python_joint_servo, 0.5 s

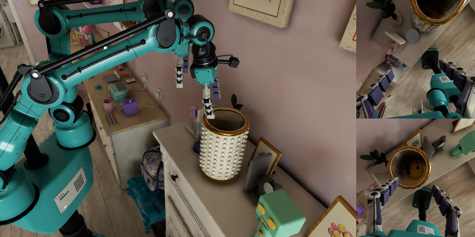R joints -31 42 70 0 75 31, 641 193 342, 21 13 -97, 1 -99 -13, 90. L joints 17 9 83 0 90 -11, 494 324 348, 0 0 -100, 11 -99 0, 116. Torso joints 483. Camera 733 -480 779, -25 77 -59, 95 30 0
right.servo_j([-0.544, 0.740, 1.226, 0.006, 1.316, 0.547])
right.gripper.move(0.090)
left.servo_j([0.303, 0.161, 1.456, 0.000, 1.567, -0.189])
left.gripper.move(0.116)
torso.move(0.483)

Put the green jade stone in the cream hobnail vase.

right.servo_j([-0.520, 0.711, 1.197, 0.004, 1.493, 0.523])
right.gripper.move(0.116)
left.servo_j([0.304, 0.162, 1.456, 0.000, 1.566, -0.190])
